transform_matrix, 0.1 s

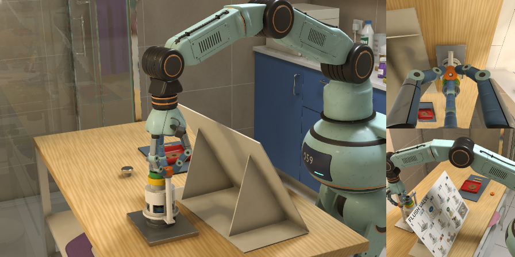R 642 183 185, -1 0 -100, 86 -50 -1, 21, tips 0 -18 146, 17 9 147, -16 9 146. Base. Camera 1096 1405 695, -37 -88 -30, -92 40 -2
matrix: 0.503 0.864 -0.007 0.642 0.864 -0.503 0.000 0.183 -0.004 -0.006 -1.000 0.185; gripper: 0.021; thumb: 0.000 -0.018 0.146; index: 0.017 0.009 0.147; middle: -0.016 0.009 0.146
base: 0.000 0.000 0.000

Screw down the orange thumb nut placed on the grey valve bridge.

matrix: 0.864 0.504 -0.006 0.642 0.504 -0.864 0.003 0.184 -0.004 -0.006 -1.000 0.186; gripper: 0.006; thumb: 0.000 -0.006 0.140; index: -0.002 0.002 0.138; middle: -0.001 -0.002 0.137
